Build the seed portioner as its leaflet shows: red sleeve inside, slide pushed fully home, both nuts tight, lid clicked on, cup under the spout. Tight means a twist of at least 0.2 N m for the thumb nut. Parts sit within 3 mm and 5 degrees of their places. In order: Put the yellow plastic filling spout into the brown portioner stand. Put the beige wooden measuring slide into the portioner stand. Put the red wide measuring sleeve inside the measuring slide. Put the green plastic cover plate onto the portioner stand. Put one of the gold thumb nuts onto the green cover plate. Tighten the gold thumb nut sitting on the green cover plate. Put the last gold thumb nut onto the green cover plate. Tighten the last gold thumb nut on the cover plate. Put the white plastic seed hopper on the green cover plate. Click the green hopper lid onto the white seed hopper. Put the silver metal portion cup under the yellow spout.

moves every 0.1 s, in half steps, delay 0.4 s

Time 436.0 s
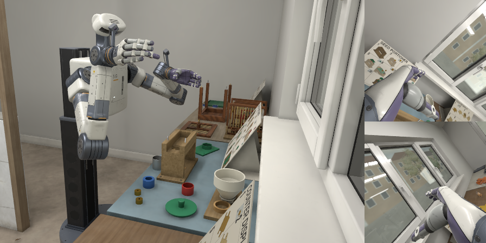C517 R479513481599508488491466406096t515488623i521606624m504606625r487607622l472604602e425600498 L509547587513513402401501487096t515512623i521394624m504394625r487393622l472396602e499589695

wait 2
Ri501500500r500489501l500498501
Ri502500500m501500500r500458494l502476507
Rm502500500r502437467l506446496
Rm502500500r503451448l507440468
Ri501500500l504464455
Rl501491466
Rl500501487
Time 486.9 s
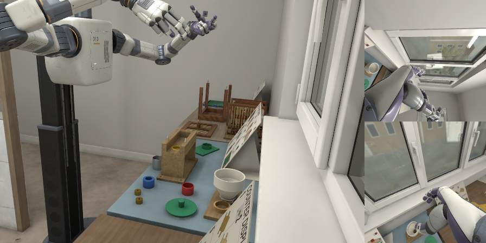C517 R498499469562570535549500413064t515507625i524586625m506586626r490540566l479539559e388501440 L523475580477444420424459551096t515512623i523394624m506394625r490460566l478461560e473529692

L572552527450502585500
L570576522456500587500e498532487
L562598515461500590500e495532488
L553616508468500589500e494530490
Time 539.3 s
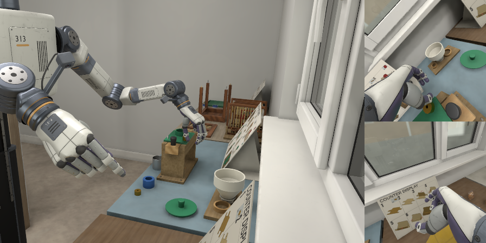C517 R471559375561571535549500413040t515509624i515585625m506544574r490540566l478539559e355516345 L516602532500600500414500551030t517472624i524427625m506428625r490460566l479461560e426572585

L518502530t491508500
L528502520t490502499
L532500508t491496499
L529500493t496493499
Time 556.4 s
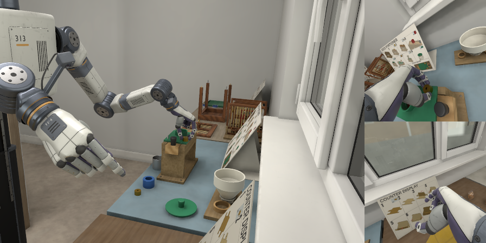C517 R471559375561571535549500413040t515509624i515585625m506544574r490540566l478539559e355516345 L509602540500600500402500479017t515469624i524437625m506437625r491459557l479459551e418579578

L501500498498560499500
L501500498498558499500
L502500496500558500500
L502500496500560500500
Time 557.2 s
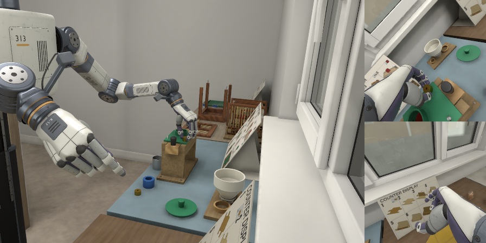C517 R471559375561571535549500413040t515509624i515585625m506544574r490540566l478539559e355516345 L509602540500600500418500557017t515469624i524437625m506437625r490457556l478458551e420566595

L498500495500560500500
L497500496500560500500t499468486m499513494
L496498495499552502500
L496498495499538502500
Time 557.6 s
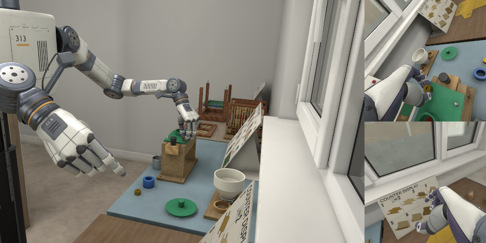C517 R471559375561571535549500413040t515509624i515585625m506544574r490540566l478539559e355516345 L510602541500600500448500586016t517469624i524436625m506438625r490457556l478458551e425562595

L497498496500526500500t496469486i498515495
L496498495500522500500
L496498495502522501500
L496498495501522503500t494469486
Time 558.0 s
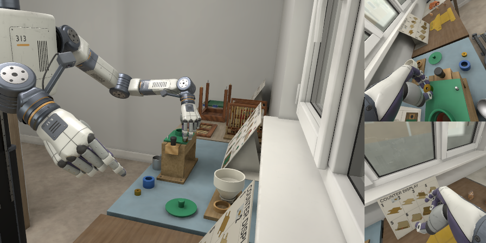C517 R471559375561571535549500413040t515509624i515585625m506544574r490540566l478539559e355516345 L510602541501600500485500599016t520468624i523436625m505439625r490457556l478458551e433560591

L496498495501520503500
L496498495500520500500
L498498499500498500500t492469486
hold
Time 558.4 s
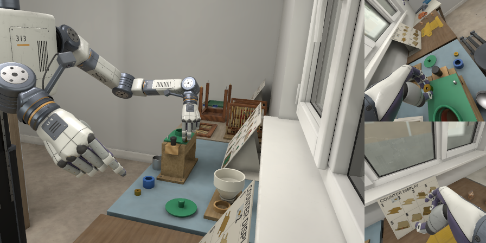C517 R471559375561571535549500413040t515509624i515585625m506544574r490540566l478539559e355516345 L510602540501600500501500600015t520468624i523436625m504439625r490457556l478458551e436559589

hold
Lt492470486
hold
Lt495475490i499513496m501511495
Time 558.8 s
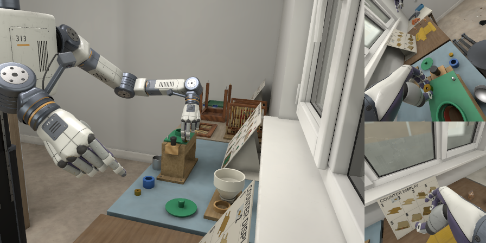C517 R471559375561571535549500413040t515509624i515585625m506544574r490540566l478539559e355516345 L510602540500600499510501600015t520468624i523436625m504439625r490457556l478458551e438559587

Lt497490497i500505498m501504498
Lt500501500i500499500m500499500
Lt500503500i499497500m499497500
Lt499504500i499495500m499495500
Lt497516500i500485500m500483500r500500503l500501501
Lt496518499i501486500m501482500r500502506l501502505
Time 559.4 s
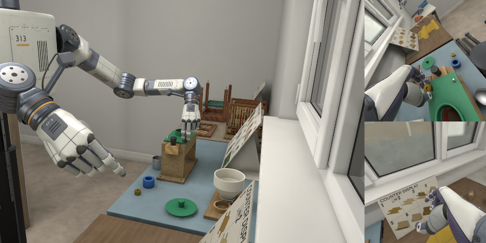C517 R471559375561571535549500413040t515509624i515585625m506544574r490540566l478539559e355516345 L510602540500600499506501600017t519469624i524435625m505439625r490457556l478458551e438559588

Lt497513500i501491500m502488500r500501503l500502504
Lt498504500r500502505l500500504
Ll500501504
Lm501500500r500502503l501501504
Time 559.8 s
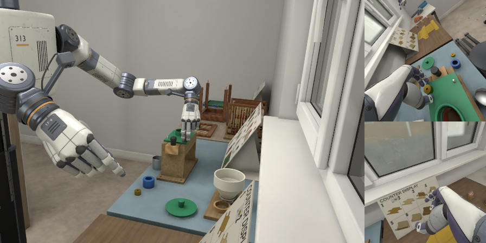C517 R471559375561571535549500413040t515509624i515585625m506544574r490540566l478539559e355516345 L510602540500600500507500600040t518480625i523424625m504426625r490457558l478459551e438559587

Lr500500502
Lr500500502
Ll500500501
L500498500
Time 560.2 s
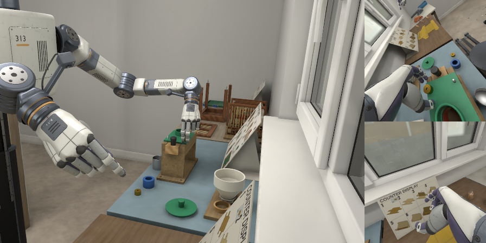C517 R471559375561571535549500413040t515509624i515585625m506544574r490540566l478539559e355516345 L510602540500600500507500600054t515488624i524419625m506419625r490459564l478461557e438559587

L500496500
L500488500
L496462498500498500500
L492432494500492500500
L469436470500472500500
L439464445500448500500
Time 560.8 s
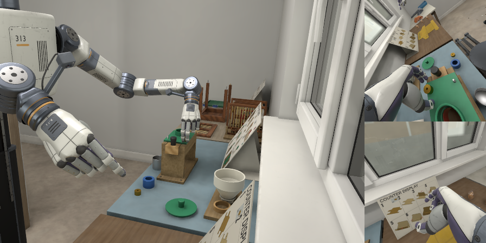C517 R471559375561571535549500413040t515509624i515585625m506544574r490540566l478539559e355516345 L510601540500600500507500600054t515488624i524419625m506419625r490460566l479461560e438559587

L417500426502432501500
L416522423500428500500
L417548422498428499500
L417566422497430501500e426560485
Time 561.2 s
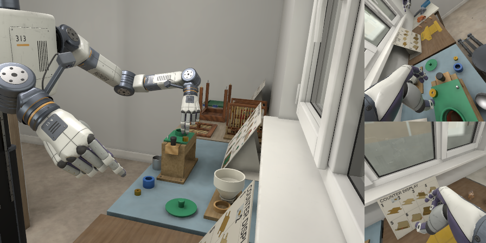C517 R471559375561571535549500413040t515509624i515585625m506544574r490540566l478539559e355516345 L508591538500600500499500600054t515488624i524419625m506419625r490460566l479461560e436557591

L417576422497430501500e423584457
L417580422500428500500e414600427
L418580424500428500500e406602404
L420580425500430500500
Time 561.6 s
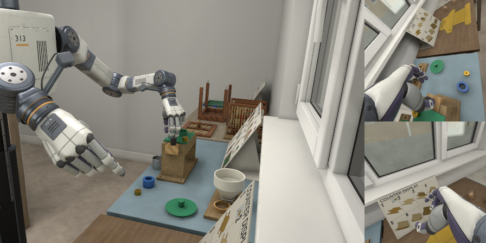C517 R471559375561571535549500413040t515509624i515585625m506544574r490540566l478539559e355516345 L491595523501600501452499588054t515488624i524419625m506419625r490460566l479461560e421562598

L436586441500444500500
L456594459503460499500
L479588480503478499500
L492568494
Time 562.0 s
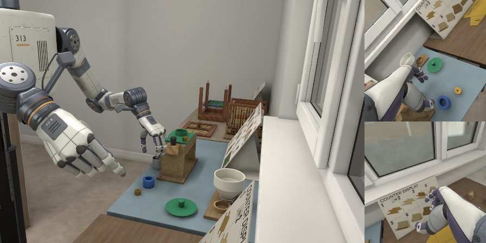C517 R471559375561571535549500413040t515509624i515585625m506544574r490540566l478539559e355516345 L474610508500600500417500555054t515488624i524419625m506419625r490460566l479461560e404580585

L499538502
hold
hold
hold
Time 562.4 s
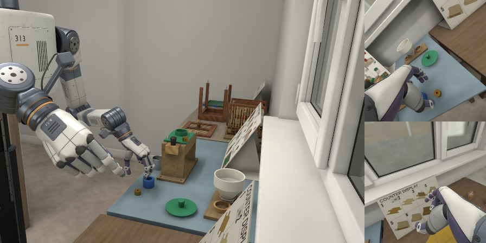C517 R471559375561571535549500413040t515509624i515585625m506544574r490540566l478539559e355516345 L465627498500600500404500528054t515488624i524419625m506419625r490460566l479461560e388590569

hold
hold
L502524501t500495500i500505500m500505500
L504546500
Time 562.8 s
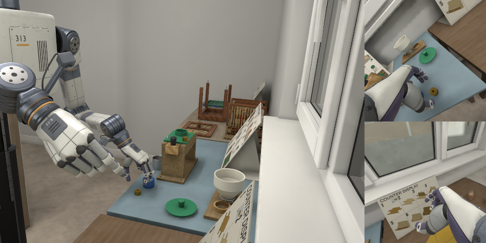C517 R471559375561571535549500413040t515509624i515585625m506544574r490540566l478539559e355516345 L465632499500600500404500527054t515488624i524419625m506419625r490460566l479461560e387590569

L503554499t500495500i500505500m500505500
L503544499t500496500i500505500m500505500
L500526500t500496500i500505500
Lt499500500i500500501m499500500
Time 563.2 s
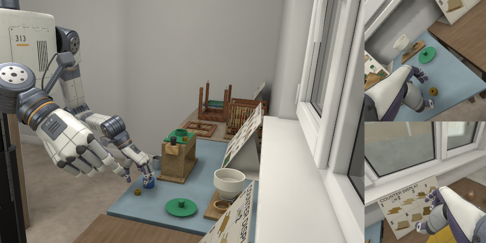C517 R471559375561571535549500413040t515509624i515585625m506544574r490540566l478539559e355516345 L465635499500600500404500528049t515485625i524421625m506422625r490460566l479461560e387590569

Lt500493499i500503500m500504499r500500499l500500499
Lt500498500i500501500m500501500r499500500l501500500
Lt500493499i500505499m500504499r500500499l500500499
L502502501t500497501i500506500m500504501r500500501l500500501
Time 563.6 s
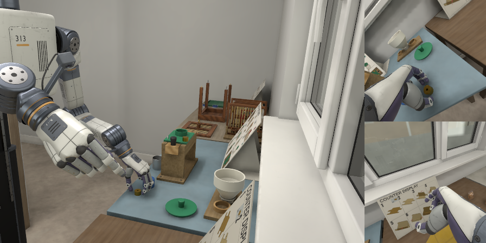C517 R471559375561571535549500413040t515509624i515585625m506544574r490540566l478539559e355516345 L465643498500600500404500528038t515480625i524428625m506427625r490460566l479461560e386591567

L502506501t500497500
L500508500t500497500i500505500m500504500
L500506500t500495500i500506500m500505500
Li500505500m500505500l500500499
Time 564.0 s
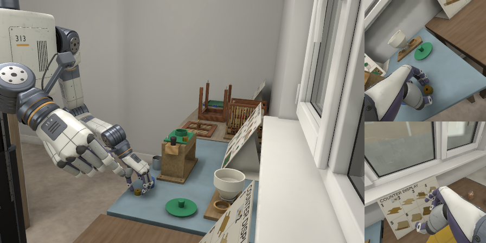C517 R471559375561571535549500413040t515509624i515585625m506544574r490540566l478539559e355516345 L465642498500600500404500528030t515475624i524430625m506430625r490460565l479461559e386591567

Lt500501500i500501500m500505500
Lt500497499i500502499m500501499
Lt500492498i499504499m500502499r500500498l501500499
Lt501489498i499504499m500502499r500500497l501499497
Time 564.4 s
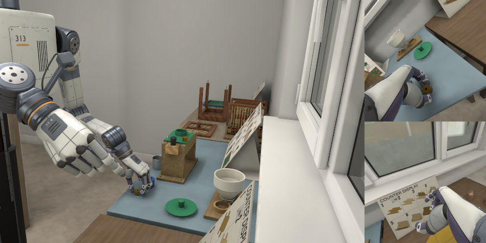C517 R471559375561571535549500413040t515509624i515585625m506544574r490540566l478539559e355516345 L465644499500600500404500528021t515472625i524437626m506436625r490460566l478461560e386591567

Lt501491498i499504499m500503499r500500497
Lt501491498i499505499r500500497l501500497
Lm500504499r500500497l500500498
Lm500504498r500500497l500500498
L500496500t501490497r500500497l500499498
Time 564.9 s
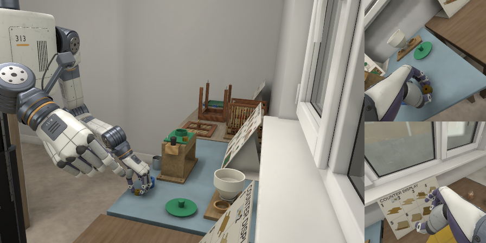C517 R471559375561571535549500413040t515509624i515585625m506544574r490540566l478539559e355516345 L465644499500600500404500528019t515471624i524438626m506437625r490460565l479461558e386591567

L501474503r500499497l500499498
L504448509499498502500i499506498l500499498
L515424526500492500500r500499498l500499498e517492523
L526412545500488500500r500499498
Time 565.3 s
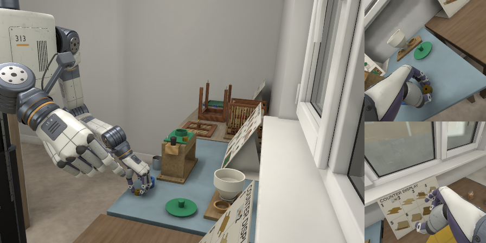C517 R471559375561571535549500413040t515509624i515585625m506544574r490540566l478539559e355516345 L465644499500600500404500528019t515471624i524438626m506437625r490460561l479460555e386591567

L532404558500484500500t501489497m500505498l500499499
L531406560499484502500t501488497i499507498r499499499
L533406561502484501500r499499499
L534406559502484501500r500499499
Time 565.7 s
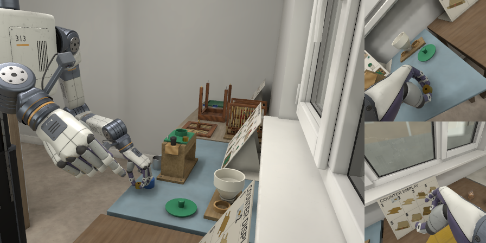C517 R471559375561571535549500413040t515509624i515585625m506544574r490540566l478539559e355516345 L466635501500600500403500526019t515471624i524438626m506437625r490459558l478459552e387590569

L534408559500484500500
L533406561500484500500
L535410562502484501500
L536414565502482501500
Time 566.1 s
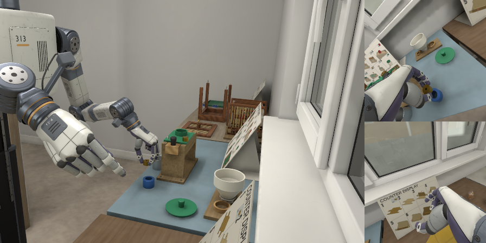C517 R471559375561571535549500413040t515509624i515585625m506544574r490540566l478539559e355516345 L473616513500600500401500515018t515471624i524438626m506437625r490458556l478458551e392587575

L543432577500478500500
L545460585500476500500
L543500580500478500500
L534534564502484501500
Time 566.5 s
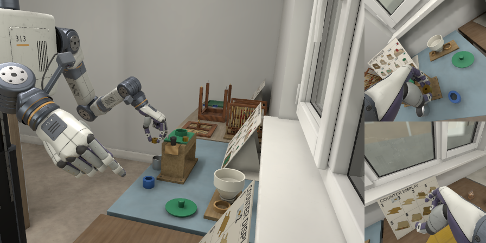C517 R471559375561571535549500413040t515509624i515585625m506544574r490540566l478539559e355516345 L479597525500600500400500504018t515471624i524438626m506437625r490457556l478458551e401585578

L520550535e476498512
L507546513501496498500e476500507
L500526500e483502502
L498510499
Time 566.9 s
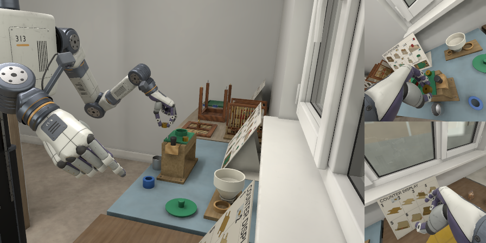C517 R471559375561571535549500413040t515509624i515585625m506544574r490540566l478539559e355516345 L488588541500600499401500488018t515471624i524438626m506437625r490457556l478458551e406582581

hold
Lt503488497
hold
hold
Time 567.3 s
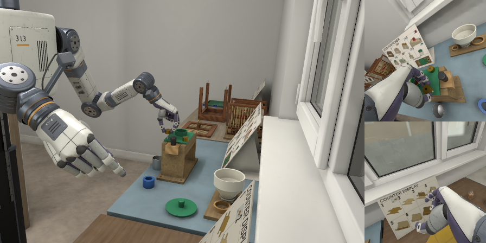C517 R471559375561571535549500413040t515509624i515585625m506544574r490540566l478539559e355516345 L491597545500600500401500484018t515471624i524438626m506437625r490457556l478458551e402582583

hold
L501508498
L501514498
L501516498
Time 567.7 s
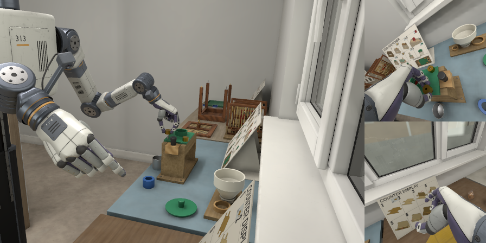C517 R471559375561571535549500413040t515509624i515585625m506544574r490540566l478539559e355516345 L491597545500600500401500484018t516471624i524438626m506437625r490457556l478458551e402582583

L500512500
L500514500
L500514500
L501510498
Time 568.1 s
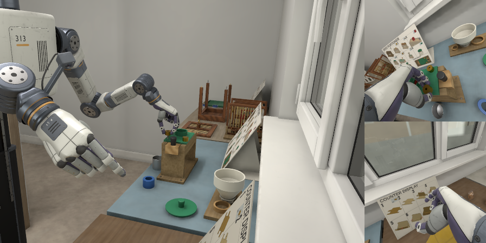C517 R471559375561571535549500413040t515509624i515585625m506544574r490540566l478539559e355516345 L491599545500600500401500484018t516471624i524438626m506437625r490457556l478458551e401582582

hold
hold
hold
hold
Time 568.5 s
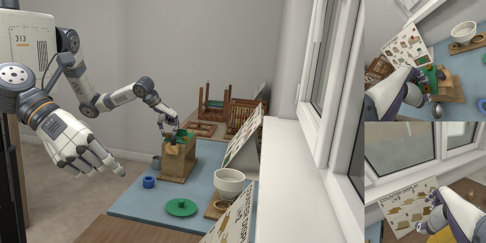C517 R471559375561571535549500413040t515509624i515585625m506544574r490540566l478539559e355516345 L491601545500600500401500484018t516471624i524438626m506437625r490457556l478458551e400583582

L500502500500516500500
L498502499500536500500
L498502499501570503500t501489498
L498504499501598503500
L499502502499614502500e520412590
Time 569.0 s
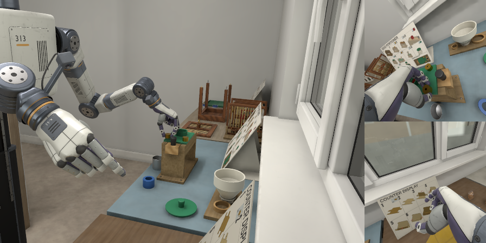C517 R471559375561571535549500413040t515509624i515585625m506544574r490540566l478539559e355516345 L491602545500600500401500485018t516471624i524438626m506437625r490457556l478458551e400583582

L500502500497618501500
L500502500497618501500e554434543
L500502500498618499500
L500502500498618499500
